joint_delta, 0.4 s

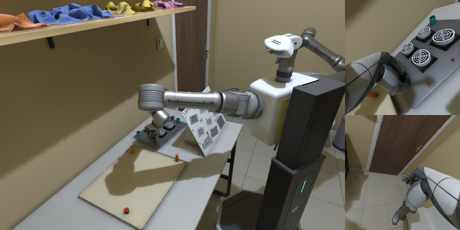R joints -14 85 52 127 91 -91 31, 427 -522 362, 0 0 -100, 100 0 0, 104, tips 9 -10 133, 25 112 135, 7 113 135, -11 113 131. L joints 79 98 -109 113 -133 36 -102, 495 494 39, -1 1 -100, -96 -29 1, 19, tips 16 -32 134, 26 -67 135, 6 -68 135, -11 -47 60. Torso joints 662. Base. Camera -539 856 819, 78 -38 -49, -46 -89 -5

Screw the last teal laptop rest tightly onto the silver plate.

L498506495494505465466499t500501500i500499500m500499500r500500500 B500500500
